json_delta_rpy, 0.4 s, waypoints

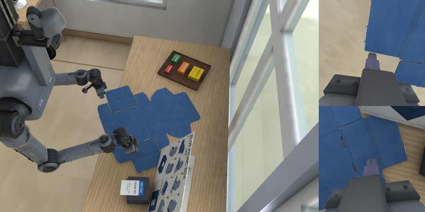R 500 -60 829, 32 11 -94, 32 -95 0, 0. L 224 322 776, 7 4 -100, 48 -88 -1, 0. Base. Camera 639 -784 2324, -2 57 -82, 99 10 4

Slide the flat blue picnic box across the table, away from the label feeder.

{"right": {"position": {"x": 0.0, "y": 0.0, "z": -5.9}, "grip": 0.05}, "left": {"position": {"x": 2.2, "y": 0.5, "z": 0.1}}, "base": {"forward": -0.1, "left": 0.0, "turn_left": 0.0}}
